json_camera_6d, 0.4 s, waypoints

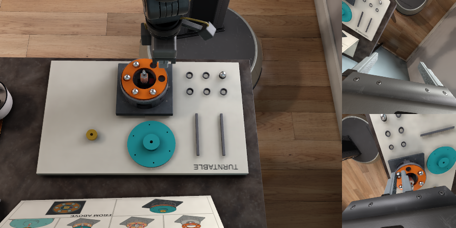R -17 -123 793, -3 37 93, 2 93 -37, 14. L 366 -109 553, -4 37 93, 92 -34 17, 110. Camera 1564, 3 -37 -93
{"right": {"position": [-0.017, -0.123, 0.793], "rotation": [0.999, -0.010, 0.038, 0.023, 0.928, -0.372], "gripper": 0.014}, "left": {"position": [0.366, -0.109, 0.553], "rotation": [-0.381, -0.865, 0.326, 0.924, -0.341, 0.173], "gripper": 0.110}}

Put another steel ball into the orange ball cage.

{"right": {"position": [-0.041, -0.119, 0.817], "rotation": [0.999, -0.009, 0.040, 0.023, 0.929, -0.368], "gripper": 0.000}, "left": {"position": [0.365, -0.109, 0.553], "rotation": [-0.381, -0.865, 0.327, 0.924, -0.342, 0.172], "gripper": 0.110}}
